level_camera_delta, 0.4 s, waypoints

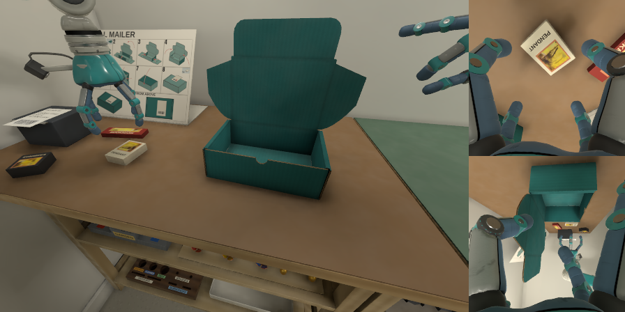R 288 58 281, -62 72 32, -77 -45 -46, 44, tips 0 -29 123, 91 0 113, 0 29 123, -96 0 109. L -261 158 379, 0 100 -1, -97 0 25, 95, tips 0 54 123, 55 0 123, 0 -55 123, -54 0 123. Base. Head 13 34. Camera 257, 0 56 83, 100 0 0

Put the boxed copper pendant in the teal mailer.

R519481503513473509501t500500499i504500496m500500500r500500501 L489500502497505502501t500501500i499500500m500499500r499500500 B500500500 E501499
